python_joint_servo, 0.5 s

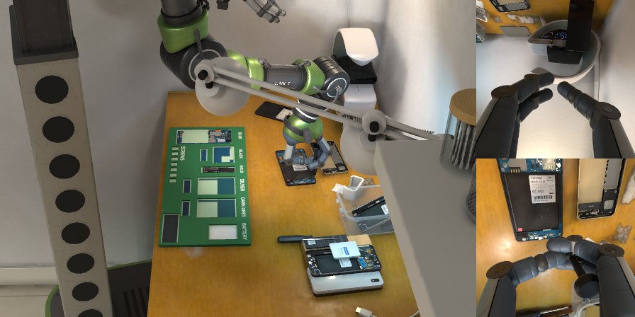R joints -13 4 69 8 -101 17, 426 -134 46, 19 -3 -98, 98 -6 19, 0, tips 0 4 125, 12 -1 128, -12 4 128. L joints -18 -31 128 -46 -57 -60, 438 165 302, 71 -29 -64, 35 94 -4, 4, tips 0 11 146, 12 -10 147, -12 -10 147. Torso joints 792. Base. Camera -115 -1398 1054, 23 78 -58, 96 -28 0
right.servo_j([-0.236, 0.076, 1.204, 0.132, -1.769, 0.304])
right.gripper.move(0.000)
right.move_thumb(0.000, 0.004, 0.125)
right.move_index(0.012, -0.001, 0.128)
right.move_middle(-0.012, 0.004, 0.128)
left.servo_j([-0.318, -0.544, 2.237, -0.800, -0.990, -1.056])
left.gripper.move(0.004)
left.move_thumb(0.000, 0.011, 0.146)
left.move_index(0.012, -0.010, 0.147)
left.move_middle(-0.012, -0.010, 0.147)
torso.move(0.792)
base.move(0.000, 0.000, 0.000)

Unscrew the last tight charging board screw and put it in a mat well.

right.servo_j([-0.273, 0.046, 1.235, -0.439, -1.559, -0.920])
right.move_thumb(0.000, 0.018, 0.112)
right.move_index(0.012, -0.015, 0.119)
right.move_middle(-0.012, -0.007, 0.121)
left.gripper.move(0.005)
left.move_thumb(0.000, 0.012, 0.146)
left.move_index(0.012, -0.011, 0.147)
left.move_middle(-0.012, -0.010, 0.146)
